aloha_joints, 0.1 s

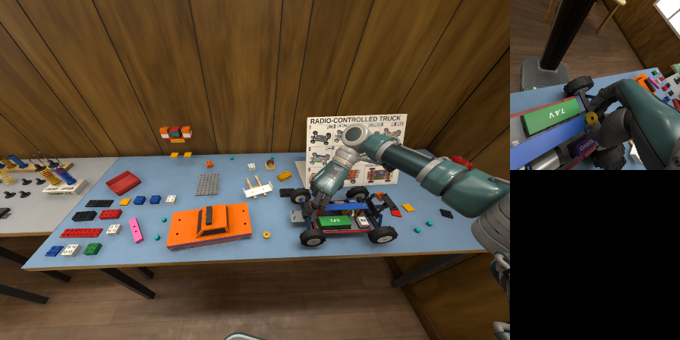R joints 89 38 -95 75 128 -96 -106, 512 -134 933, -2 2 -100, -80 60 3, 17, tips 15 31 124, 24 63 125, 6 62 125, -10 40 61, -21 40 55. Torso joints 662. Base. Camera 136 14 1389, 72 16 -68, 21 -98 0
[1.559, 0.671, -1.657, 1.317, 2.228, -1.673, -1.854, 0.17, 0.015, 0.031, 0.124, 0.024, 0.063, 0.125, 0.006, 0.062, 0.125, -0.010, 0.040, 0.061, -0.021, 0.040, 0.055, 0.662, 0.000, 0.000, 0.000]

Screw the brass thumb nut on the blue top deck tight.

[1.552, 0.823, -1.655, 1.473, 2.250, -1.382, -1.502, 0.02, 0.017, 0.047, 0.120, 0.023, 0.055, 0.123, 0.005, 0.056, 0.123, -0.010, 0.040, 0.058, -0.021, 0.040, 0.053, 0.664, 0.000, 0.000, 0.000]
